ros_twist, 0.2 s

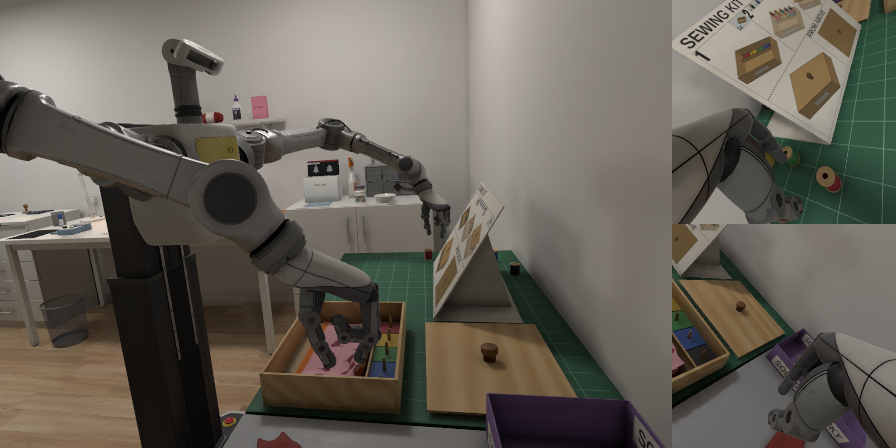R 517 -516 174, 0 0 -100, 94 34 0, 10, tips 16 32 134, 17 69 135, 7 47 80, -11 43 71. L 655 440 87, 0 0 -100, -71 71 0, 28, tips 14 -20 134, 16 -81 135, 7 -47 80, -11 -43 71. Base. Camera 615 -955 430, -21 96 -21, 98 20 -8

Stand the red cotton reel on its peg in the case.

right_twist: {linear: {x: 0.000, y: 0.000, z: 0.000}, angular: {x: 0.00, y: 0.00, z: 0.00}}
right_gripper: {position: 0.010}
right_thumb: {thumb_x: 0.000, thumb_y: 0.000, thumb_z: 0.000}
right_index: {index_x: 0.000, index_y: 0.000, index_z: 0.000}
right_middle: {middle_x: 0.000, middle_y: 0.000, middle_z: 0.000}
right_ring: {ring_x: 0.000, ring_y: 0.000, ring_z: 0.000}
left_twist: {linear: {x: -0.060, y: -0.057, z: -0.008}, angular: {x: 0.00, y: 0.00, z: 0.00}}
left_gripper: {position: 0.028}
left_thumb: {thumb_x: 0.000, thumb_y: 0.000, thumb_z: 0.000}
left_index: {index_x: 0.000, index_y: 0.000, index_z: 0.000}
left_middle: {middle_x: 0.000, middle_y: 0.000, middle_z: 0.000}
left_ring: {ring_x: 0.000, ring_y: 0.000, ring_z: 0.000}
cmd_vel: {linear: {x: 0.000, y: 0.000}, angular: {z: 0.00}}
